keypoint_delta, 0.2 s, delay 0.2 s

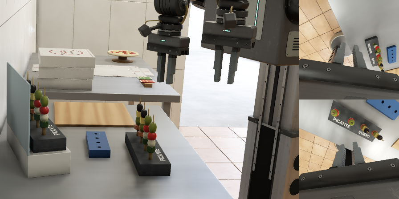R 62 249 1268, 0 100 0, -77 0 63, 20. L 183 191 1038, 0 100 0, -91 0 42, 20. Camera 490, 2 24 97, 100 -7 0

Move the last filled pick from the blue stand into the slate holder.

R501500501500499501500499501 L500500500
